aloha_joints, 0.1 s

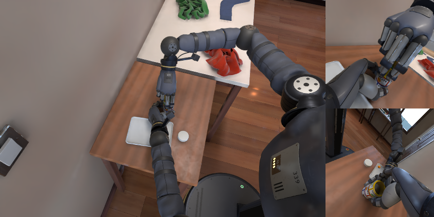R joints 68 67 -72 94 117 -79 -77, 466 -303 896, 0 0 -100, -15 99 0, 54, tips 15 12 125, 24 81 126, 6 81 126, -10 41 66, -21 39 60. L joints 58 -4 -88 64 87 -16 40, 469 -301 825, -43 -74 -52, -87 50 0, 39, tips 17 -16 125, 24 -70 125, 6 -70 125, -10 -43 55, -22 -42 51. Torso joints 649. Base. Camera 431 221 1628, 6 -54 -84, -98 -20 6
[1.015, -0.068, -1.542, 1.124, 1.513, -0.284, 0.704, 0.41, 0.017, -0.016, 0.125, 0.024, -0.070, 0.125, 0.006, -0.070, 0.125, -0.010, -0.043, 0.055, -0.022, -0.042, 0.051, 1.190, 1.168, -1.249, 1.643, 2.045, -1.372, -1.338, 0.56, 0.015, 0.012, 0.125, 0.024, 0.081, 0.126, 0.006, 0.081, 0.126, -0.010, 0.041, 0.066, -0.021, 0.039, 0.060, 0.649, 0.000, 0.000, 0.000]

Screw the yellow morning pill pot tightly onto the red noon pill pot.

[1.015, -0.067, -1.542, 1.125, 1.514, -0.284, 0.704, 0.26, 0.019, -0.054, 0.113, 0.022, -0.050, 0.119, 0.005, -0.053, 0.119, -0.010, -0.044, 0.055, -0.022, -0.042, 0.051, 1.224, 1.020, -1.247, 1.501, 2.028, -1.680, -1.699, 0.56, 0.015, 0.013, 0.125, 0.024, 0.081, 0.126, 0.006, 0.081, 0.126, -0.010, 0.041, 0.066, -0.021, 0.039, 0.060, 0.649, 0.000, 0.000, 0.000]
